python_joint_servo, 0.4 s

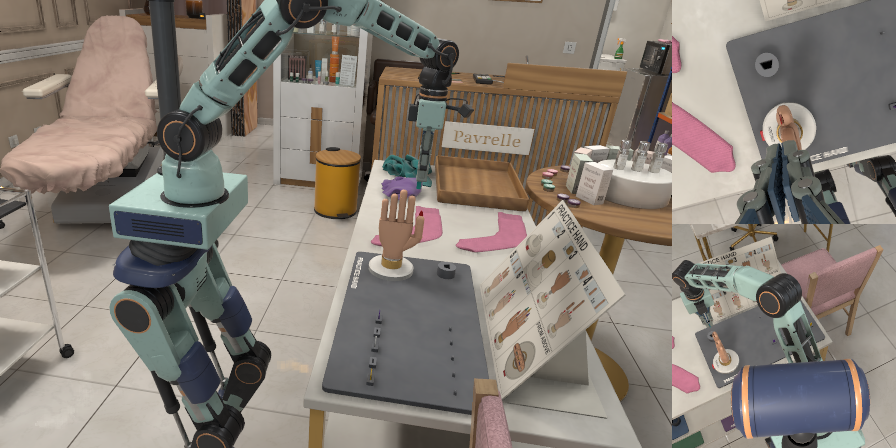R joints 2 35 35 84 -22 68 37, 536 199 291, -1 -1 -100, 0 -100 1, 1. Torso joints 402. Base. Camera 497 -1003 693, -13 90 -42, 99 16 5
arm.servo_j([0.036, 0.615, 0.619, 1.466, -0.376, 1.193, 0.638])
arm.gripper.move(0.001)
torso.move(0.402)
base.move(0.000, 0.000, 0.000)

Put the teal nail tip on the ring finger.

arm.servo_j([0.038, 0.619, 0.612, 1.491, -0.376, 1.151, 0.656])
arm.gripper.move(0.000)
